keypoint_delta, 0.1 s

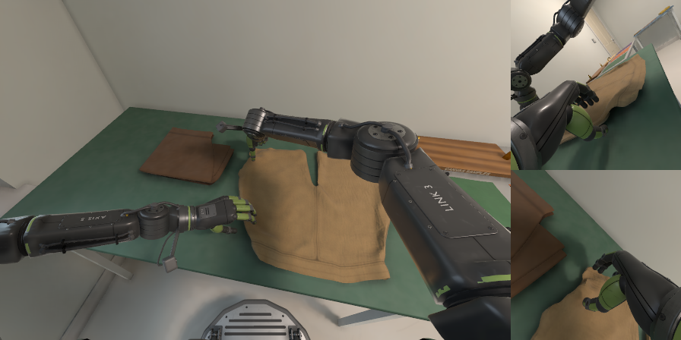R -6 499 546, 1 100 1, 4 -1 100, 62, tips 15 8 124, 24 85 125, 7 85 125, -10 40 66, -21 39 59. L -35 509 249, 55 82 16, -79 57 -21, 52, tips 15 -13 124, 21 -80 125, 4 -80 125, -13 -81 122, -28 -83 109. Base. Head 0 48. Camera 1311, 0 75 67, 100 0 0

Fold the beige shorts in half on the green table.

R501499500499501496500501505t500500500i500501500m500500500r500500500l500500501 L500500500506496501495504498t500495500i500505500m500505500r500505500l500505500 B500500500
